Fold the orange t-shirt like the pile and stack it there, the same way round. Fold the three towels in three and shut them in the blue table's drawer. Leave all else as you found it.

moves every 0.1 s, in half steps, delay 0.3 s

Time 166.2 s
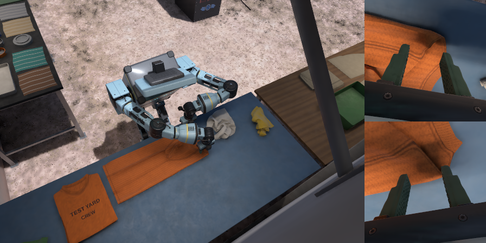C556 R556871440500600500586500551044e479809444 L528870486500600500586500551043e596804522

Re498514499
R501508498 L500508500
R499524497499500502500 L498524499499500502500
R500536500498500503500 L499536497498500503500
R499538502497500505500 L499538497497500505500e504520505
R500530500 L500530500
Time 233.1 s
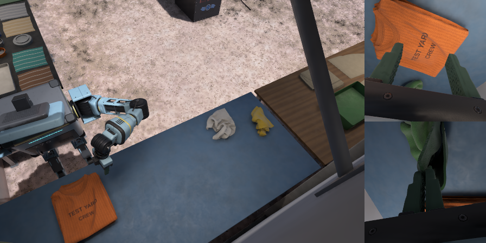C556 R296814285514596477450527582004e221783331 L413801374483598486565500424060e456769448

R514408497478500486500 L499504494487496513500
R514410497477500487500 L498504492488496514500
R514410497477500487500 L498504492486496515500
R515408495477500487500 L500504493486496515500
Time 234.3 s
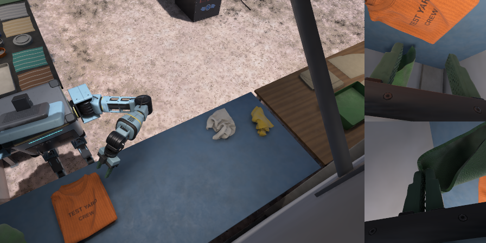C556 R305754283538570439464572559004e227767330 L413804369460581457571498430060e460780463

R516408494476502486500 L499504487488496514500
R518406495477500487500e523468501 L500504486487496513500
R518406495477500487500e521466504 L500504486487496513500
R518410495478500486500 L499504487487496513500
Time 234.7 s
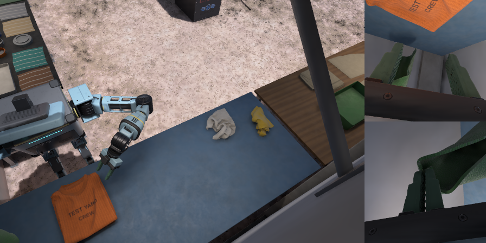C556 R309734282543555428472584547004e233761329 L413805366453572449573499432060e460784467

R514428497482500488500 L499504490489498509500
R509446497486500493500 L500502493493498507500
R504472498 L499502494497498505500
R503492499497500498500
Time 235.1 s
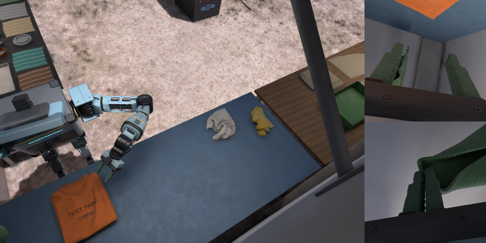C556 R313714281548538421480592533004e238754329 L413806363448561440575500434060e460787470

hold
R498500499
hold
hold
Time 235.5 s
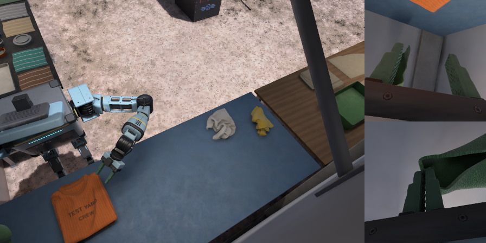C556 R314707281549531419483595527004e241751329 L413806362447557438576500435060e460788470

hold
hold
hold
hold
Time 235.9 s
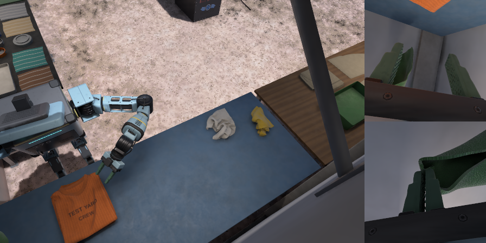C556 R314707281549531419484595527004e241751329 L413806362447557438576500435060e460788470

hold
hold
hold
hold
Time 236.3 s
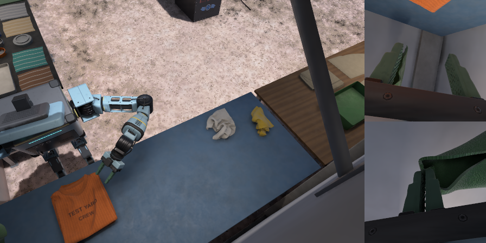C556 R314707281549531419484595527004e241751329 L413806362447557438576500435060e460788470

hold
hold
hold
hold
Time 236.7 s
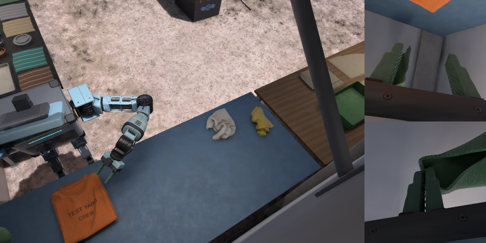C556 R314707281549531419484595527004e241751329 L413806362447557438576500435060e460788470

hold
hold
hold
hold
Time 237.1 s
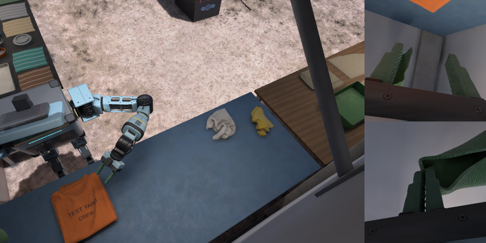C556 R314707281549531419484595527004e241751329 L413806362447557438576500435060e460788470

hold
hold
hold
hold
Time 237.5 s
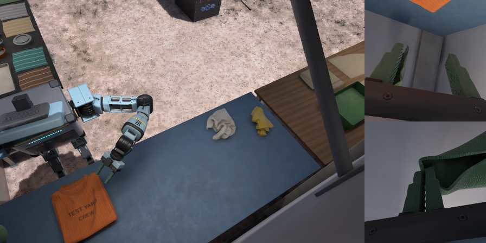C556 R314707281549531419484595527004e241751329 L413806362447557438576500435060e460788470

hold
hold
hold
hold
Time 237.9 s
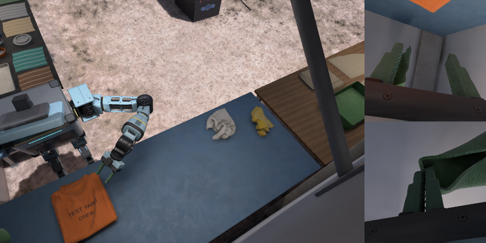C556 R314707281549531419484595527004e241751329 L413806362447557438576500435060e460788470

hold
hold
hold
hold
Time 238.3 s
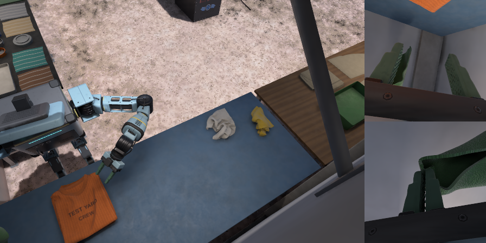C556 R314707281549531419484595527004e241751329 L413806362447557438576500435060e460788470

hold
hold
hold
hold
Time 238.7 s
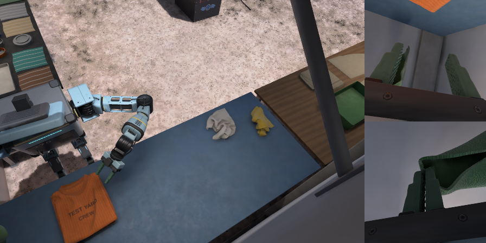C556 R314707281549531419484595527004e241751329 L413806362447557438576500435060e460788470

hold
B500501500
B500503500
B500505500
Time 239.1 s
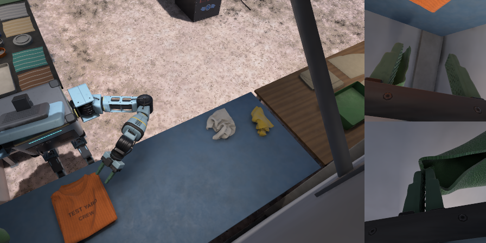C556 R314707281549531419484595527004e241751329 L413806362447557438576500435060e460788470

B500507500
B499510500
B499512500
B499514500
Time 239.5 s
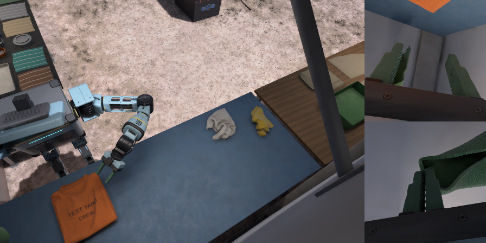C556 R315707281549531419484595527004e242751330 L413806363447557438576500435060e461788471

B499516500
B499519500
B499521500
B499522500
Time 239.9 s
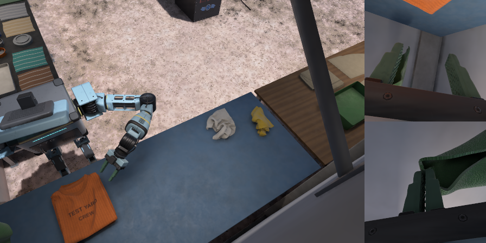C556 R319707284549531419484595527004e246751333 L417806366447557438576500435060e465788474

B499524500
B499526500
B499528499
B499530499
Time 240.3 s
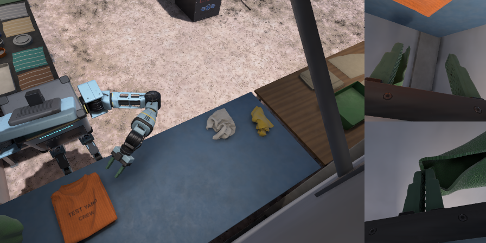C556 R326707289549531419484595527004e253751338 L425806371447557438576500435060e472788479

B499531500
B498533500
B498534500
B498535500
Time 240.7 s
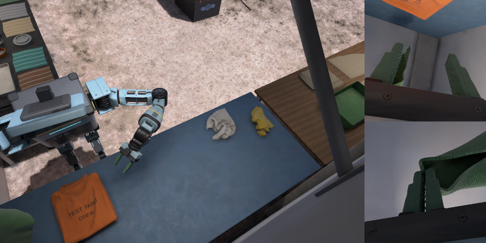C556 R336707296549531419484595527004e263751345 L435806377447557438576500435060e482788485

B499536500
B499538500
B498539500
B498539500
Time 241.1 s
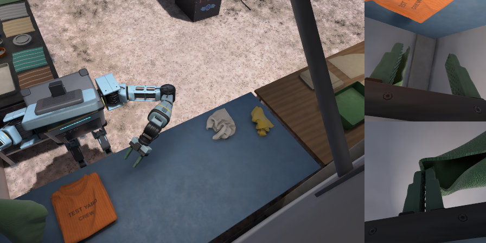C556 R348707305549531419484595527004e275751353 L447806386447557438576500435060e494788494

B498539500
B498539499
B498540499
B498541500
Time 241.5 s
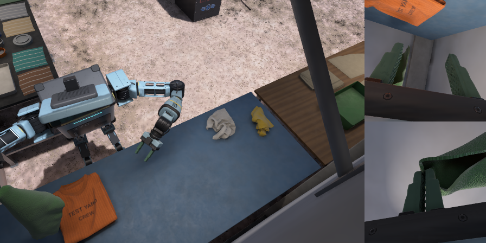C556 R362707314549531419484595527004e289751363 L461806395447557438576500435060e508788503

B498541500
B498540500
B498539500
B498539500
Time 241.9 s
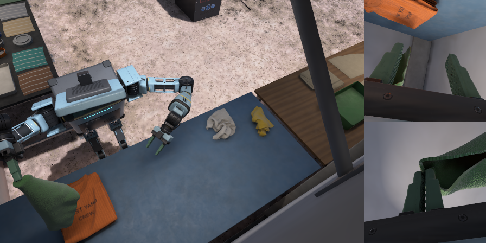C556 R376707324549531419484595527004e303751373 L475806405447557438576500435060e523788513

B499539500
B499539500
B498538500
L500500500 B498537499
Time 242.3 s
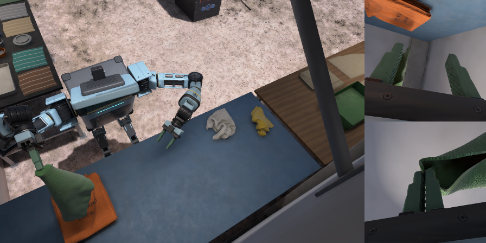C556 R390707333549531419484595527004e317751382 L489806415447557438576500435060e537788523

B498535499
B498534500
B499533500
B499532500
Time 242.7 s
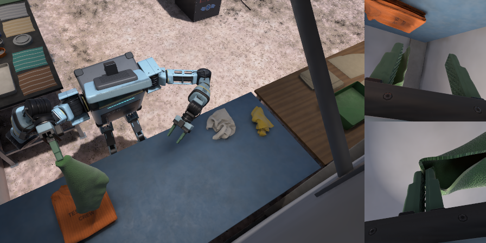C556 R404707343549531419484595527004e331751392 L503806424446557438576500435060e551788532

B499531500
B498529500
B498527500
B499525500
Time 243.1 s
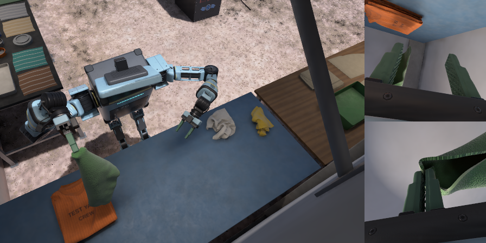C556 R416707351549531419484595527004e343751400 L515806432446557438576500435060e563788540

B499523500
B499521500
B499519500
B500517500
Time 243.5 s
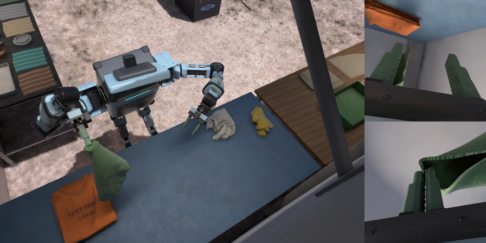C556 R426706358549531419484595527004e353751407 L525806439446557438576500435060e573788547

B500515500
B499513500
B499511500
B500508500
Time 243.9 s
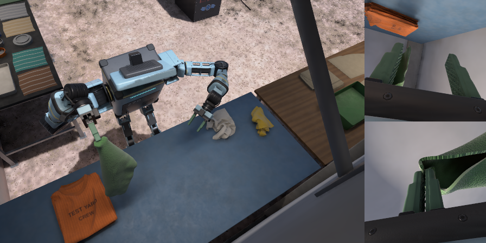C556 R433707363549531419484595527004e360751411 L532806444446557438576500435060e580788551

B500506500
hold
hold
hold
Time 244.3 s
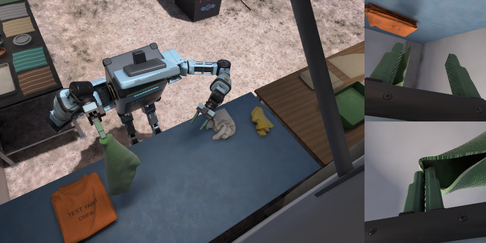C556 R437706366549531419484595527004e364751414 L536806446446557438576500435060e584788554

hold
hold
R502500501
hold
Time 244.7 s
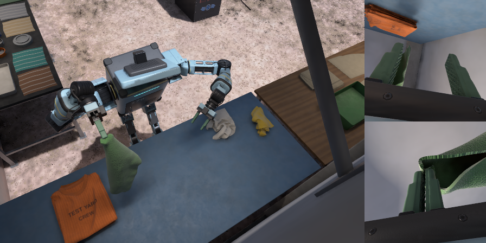C556 R438707366549531419484595527004e365751414 L537806447446557438576500435060e585788555

hold
hold
R511508505500500500500 L502500504500500500530
R527516510502500501500 L503500509
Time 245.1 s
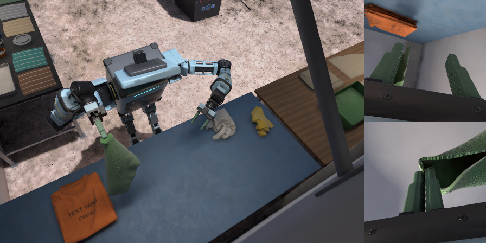C556 R438707366549531419484595527004e365751414 L537806447446557438576500435060e585788555

R542524516503500502500 L505500515
R552530520503500502500 L505500518
R555534522505500503500 L507500519
R555536522505498503500 L505500518
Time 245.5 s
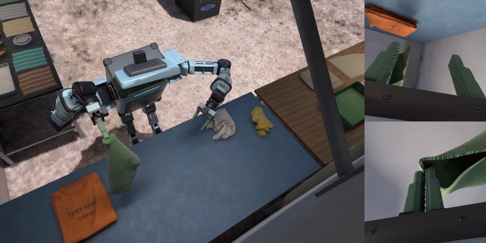C556 R440709367549532419483595527004e366752414 L537806447446557438576500435077e585788556

R555536522505498503500 L505500518
R555534522505500503500 L505500518
R555534522505500503500e531490496 L507500519
R555536522505500503500 L507500519
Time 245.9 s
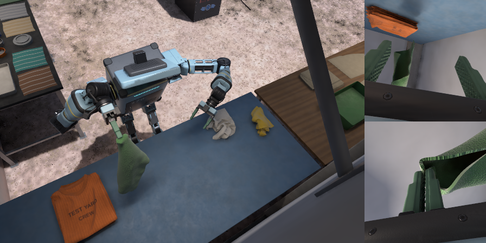C556 R452716371548536420481593531004e371751412 L538806451446557438576500435090e584788560

R554534524505498503500 L507500519
R555536522505498503500 L507500519500498500500
R555536522506500502500 L505500518
R555536522506500502500 L505500518
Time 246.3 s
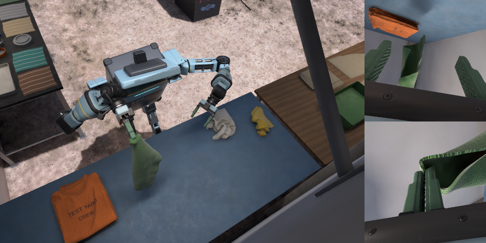C556 R464723376547540422479592534004e378750411 L540806455446557438576500435090e584788564

R555534522505500503500 L505500518
R555534522507500504500 L507500519
R555534522507500504500 L507500519
R552534522505498503500e539496502 L507500519
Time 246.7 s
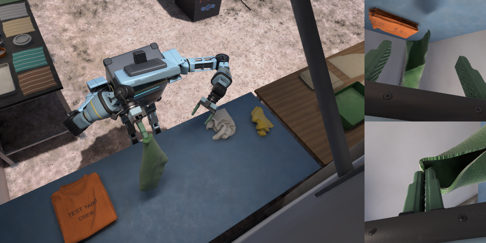C556 R475731381547544424477590538004e387750410 L541806459447557437576500435090e583788569

R543528519503498502500 L505500515
R530520513503500502500 L502500511
R516512505
hold
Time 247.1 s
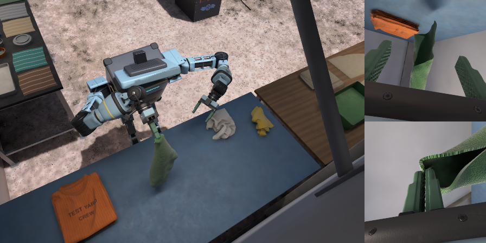C556 R487739386546549426474587541004e397750410 L542806463447557437576500435090e581788573

hold
hold
hold
hold
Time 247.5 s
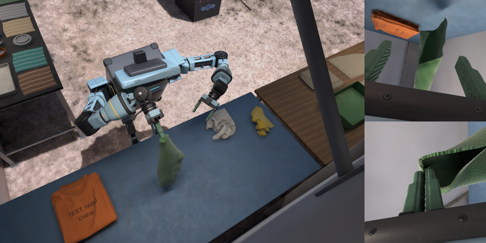C556 R491742388545550426474587543004e400750410 L543806465447557437576500435090e581788575

hold
hold
hold
hold
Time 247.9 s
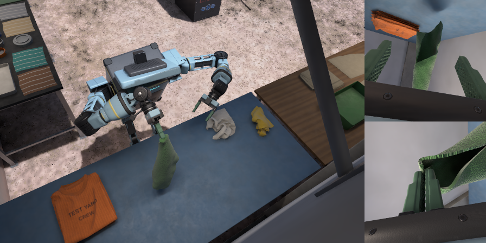C556 R491742388546550426473587542004e400750410 L543806465447557437576500435090e581788575

hold
hold
hold
hold
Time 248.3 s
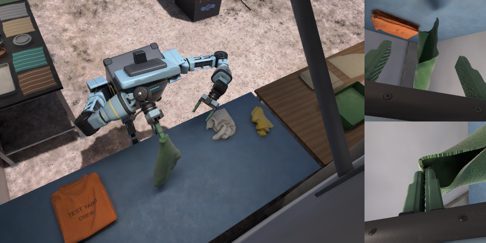C556 R491742388546550426474587542004e400750410 L543806465447557437576500435090e581788575

hold
hold
hold
hold
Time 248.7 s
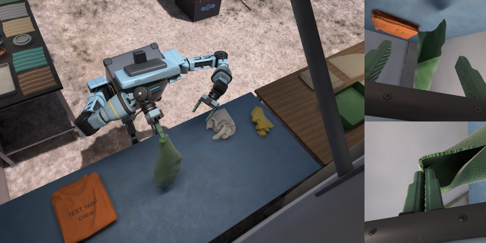C556 R491742388546550426474587542004e400750410 L543806465447557437576500435090e581788575

hold
hold
hold
hold
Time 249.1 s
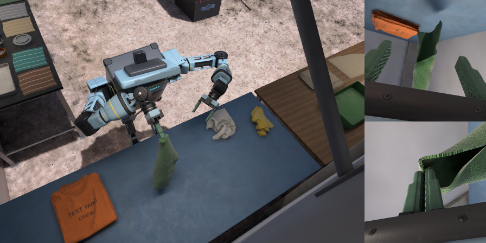C556 R491742388546550426474587542004e400750410 L543806465447557438576500435090e581788575

hold
hold
hold
hold
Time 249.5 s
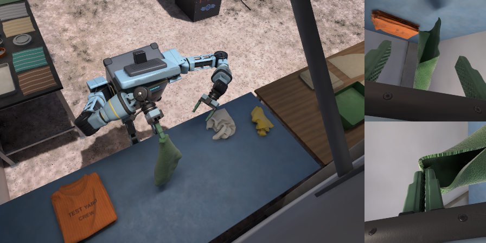C556 R491742388546550426474587542004e400750410 L543806465447557438576500435090e581788575

hold
hold
hold
hold
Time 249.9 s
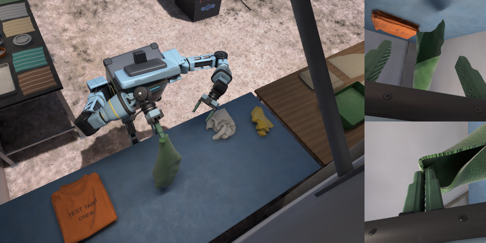C556 R491742388546550426474587542004e400750410 L543806465447557437576500435090e581788575

hold
hold
hold
hold
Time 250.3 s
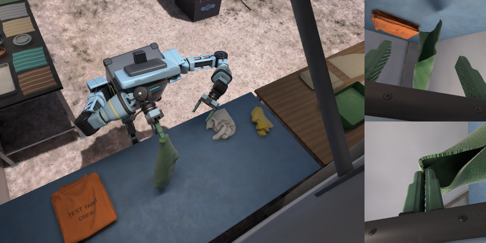C556 R491742388546550426474587542004e400750410 L543806465447557437576500435090e581788575

hold
hold
hold
hold
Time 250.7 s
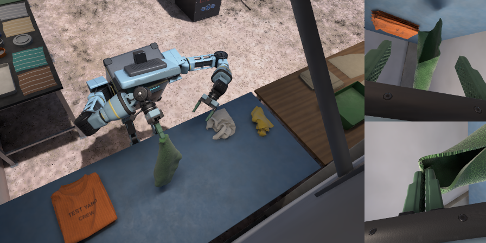C556 R491742388546550426474587542004e400750410 L543806465447557437576500435090e581788575

hold
R500500500501500498500
R500498500503502495500 L496500495500498500500
R501498498507506490500 L492500490500496500500
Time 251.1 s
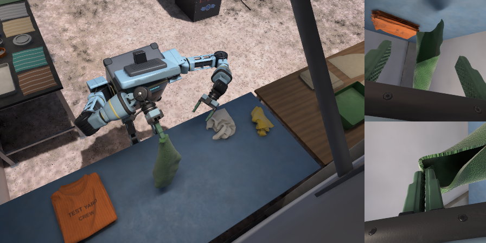C556 R491742388546550426474587542004e400750410 L543806465447557437576500435090e581788575

R502498497510512485500 L487500484500494500500
R503498495513514480500 L483500479497492501500
R503498495513516477500 L481500478497492501500
R501498496513516477500 L481500478499492502500
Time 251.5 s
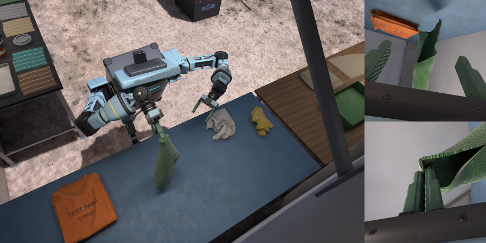C556 R491741388546550427478586545004e400750410 L542806464448557437577500436090e581788574

R502498497515516477500 L481498478499492502500
R502496497515516477500 L481498478499492502500
R503496495513516477500 L483500479497492501500
R503498495513516477500 L481500478497492501500
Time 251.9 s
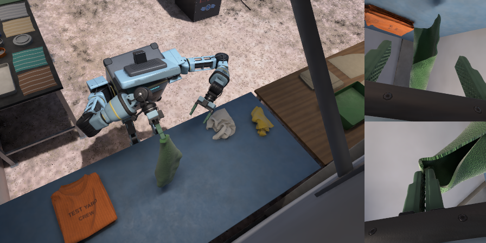C556 R492741387546550426497584555004e402752409 L538806459451556433581500441090e582788570

R502498497514516476500 L481500478499492502500
R502498497514514476500 L481500478499492502500e504492476
R502498494513514477500 L483500479500492500500
R502496494513516477500 L481498478498492499500
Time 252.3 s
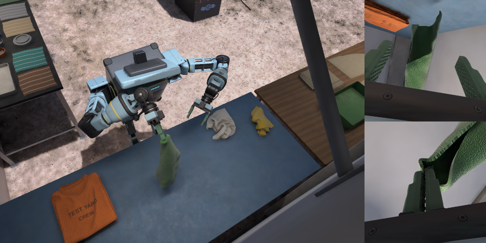C556 R493740386545550426518576563004e404753409 L534806454455555430584500446090e583788565

R502498497515516477500e504500501 L481500478497490501500
R504498498514516478500 L483500479499492502500
R502496497513516477500 L483500479499492502500
R503498495513514477500 L483500479499492502500
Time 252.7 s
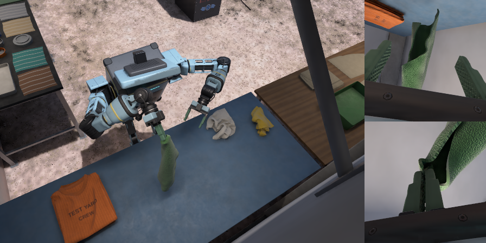C556 R493740385546550426537564567004e405754408 L530806449459555427587500451090e584787559

R502498497510512481500 L485500483499494502500
R501498498509510487500 L489498488500494500500
L494498494
L499498497498500499500
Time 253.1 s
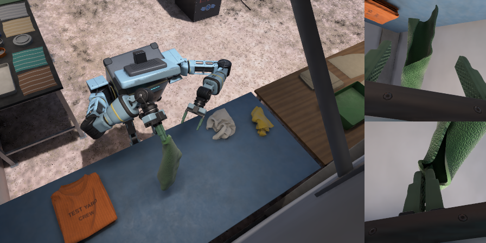C556 R494739384546550426555549568004e406755408 L526806445463553424590500457090e585787553

hold
hold
hold
hold
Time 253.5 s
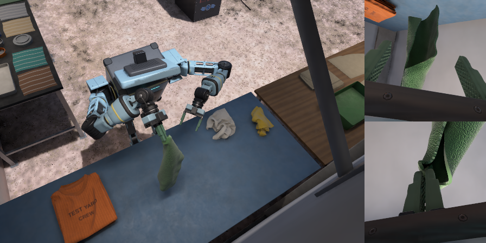C556 R494739384545550426560544567004e407755408 L524805443465553423591500459090e585787550

hold
hold
hold
hold
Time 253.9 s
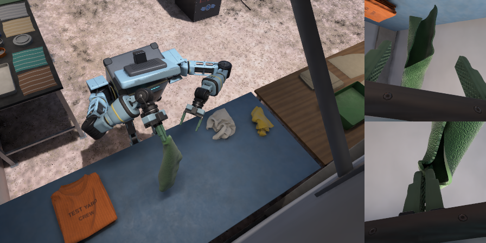C556 R494739384545550426560544567004e407755408 L525805443465553423591500459090e585787550

hold
hold
hold
hold
